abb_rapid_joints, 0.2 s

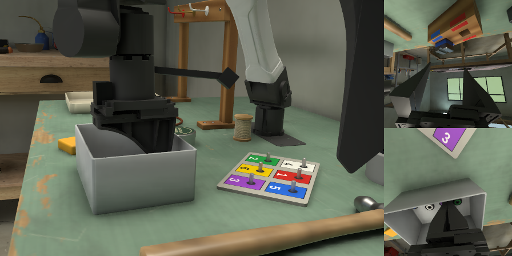R joints 33 34 80 65 86 29, 363 -64 37, -1 7 -100, -6 100 7, 0. L joints -3 -27 127 32 79 -25, 365 302 162, 74 -16 -66, 37 91 20, 75. Camera 499 416 211, -33 -91 -24, -94 33 4
T_ROB_R: MoveAbsJ [33.1,33.6,80.3,64.7,86.3,29.4], vmax, fine, tool0;
T_ROB_R: g_MoveTo 0.0;
T_ROB_L: MoveAbsJ [-3.1,-27.5,127.4,32.3,78.8,-25.3], vmax, fine, tool0;
T_ROB_L: g_MoveTo 75.0;

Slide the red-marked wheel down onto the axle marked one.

T_ROB_R: MoveAbsJ [34.6,36.0,76.0,68.9,89.4,31.6], vmax, fine, tool0;
